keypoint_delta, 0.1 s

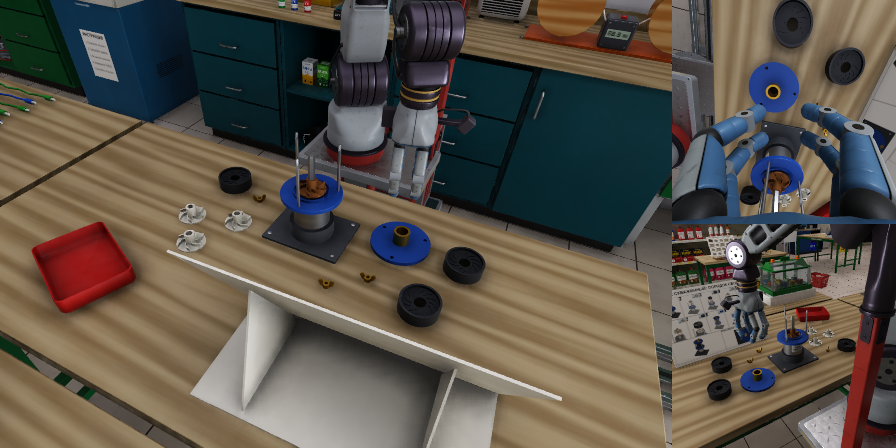R 137 434 609, 1 100 -1, -20 -1 -98, 38, tips 18 -27 146, 18 27 146, -18 27 146, -18 -28 146. Base. Camera 611, 2 66 75, 100 -3 0

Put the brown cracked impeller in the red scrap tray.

R452459519491500494503500506t500504500i500496500m500496500r500504500 B500500500
